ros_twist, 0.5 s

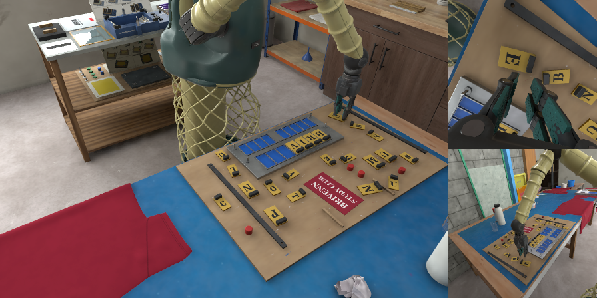R 654 -3 73, 0 0 -100, 100 0 0, 24. Base. Camera 1056 -1213 845, -50 58 -64, 76 65 0

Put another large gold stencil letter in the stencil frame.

twist: {linear: {x: 0.005, y: 0.074, z: -0.014}, angular: {x: -0.01, y: 0.01, z: 0.08}}
gripper: {position: 0.025}
cmd_vel: {linear: {x: 0.000, y: 0.000}, angular: {z: 0.000}}
